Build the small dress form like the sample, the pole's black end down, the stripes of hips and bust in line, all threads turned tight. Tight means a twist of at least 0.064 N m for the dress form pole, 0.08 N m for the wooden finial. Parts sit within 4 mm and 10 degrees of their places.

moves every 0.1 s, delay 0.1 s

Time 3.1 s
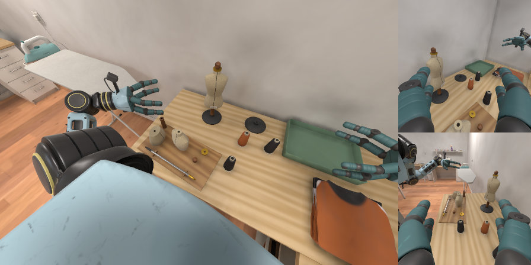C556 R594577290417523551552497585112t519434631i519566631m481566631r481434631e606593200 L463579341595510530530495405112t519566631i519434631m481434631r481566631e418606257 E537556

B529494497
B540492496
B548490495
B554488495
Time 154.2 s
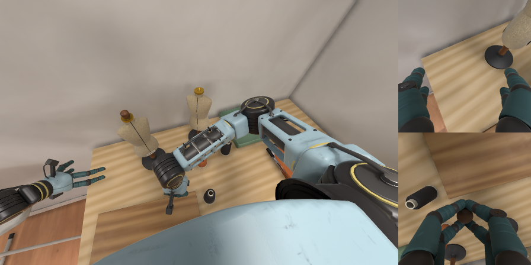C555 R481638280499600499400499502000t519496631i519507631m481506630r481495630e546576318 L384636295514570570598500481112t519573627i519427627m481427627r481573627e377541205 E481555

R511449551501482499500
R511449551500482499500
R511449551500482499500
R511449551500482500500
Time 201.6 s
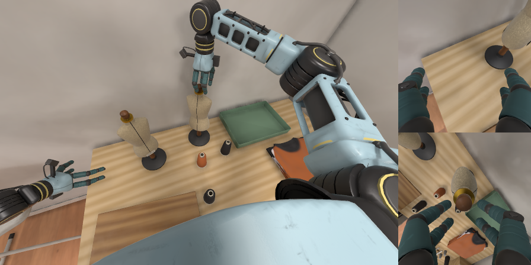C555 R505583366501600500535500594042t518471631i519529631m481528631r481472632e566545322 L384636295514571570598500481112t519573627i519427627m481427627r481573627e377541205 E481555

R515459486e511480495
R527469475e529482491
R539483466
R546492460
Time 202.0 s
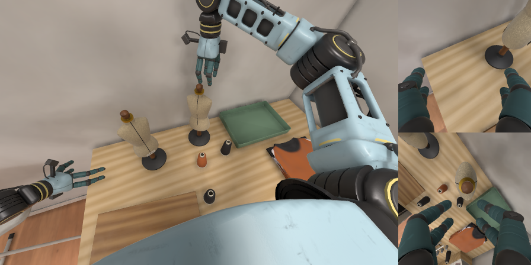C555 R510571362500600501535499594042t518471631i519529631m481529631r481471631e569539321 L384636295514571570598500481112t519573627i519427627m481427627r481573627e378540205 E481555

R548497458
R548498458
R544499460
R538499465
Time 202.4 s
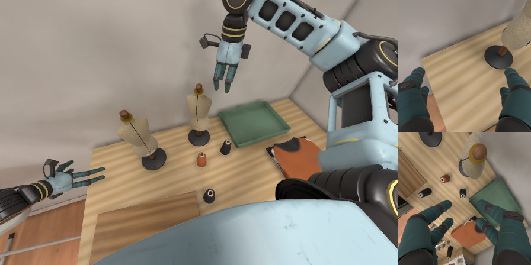C555 R524570349500600501535499594042t518471631i519529631m481529631r481471631e586539315 L384636295514571570598500481112t519573627i519427627m481427627r481573627e377540205 E481555

R528500474
R517500485
hold
hold
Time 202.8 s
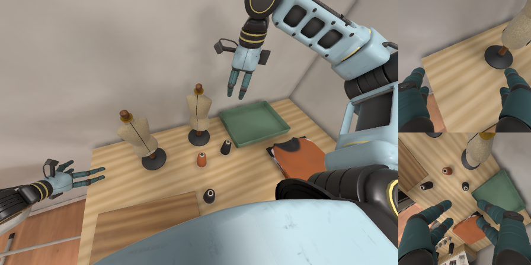C555 R532570342500600500535500594042t518471631i519529631m481529631r481471631e596541309 L383636295514571570598500481112t519573627i519427627m481427627r481573627e377540205 E481555

hold
hold
hold
hold
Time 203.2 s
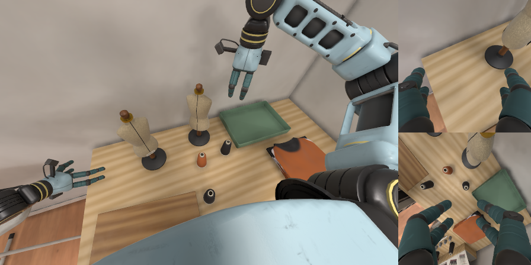C555 R533570341500600500535500594042t518471631i519529631m481529631r481471631e597541309 L384636295514571570598500481112t519573627i519427627m481427627r481573627e377540205 E481555

hold
hold
hold
hold
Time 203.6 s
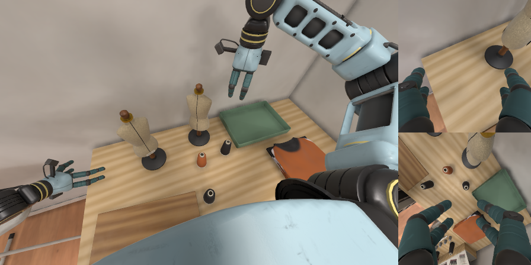C555 R533570342500600500535500594042t518471631i519529631m481529631r481471631e596541309 L384636295514571570598500481112t519573627i519427627m481427627r481573627e377540205 E481555

hold
hold
hold
hold
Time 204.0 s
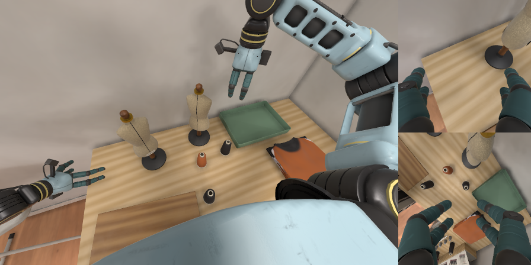C555 R533570342500600500535500594042t518471631i519529631m481529631r481471631e597541309 L384636295514571570598500481112t519573627i519427627m481427627r481573627e377540205 E481555

done
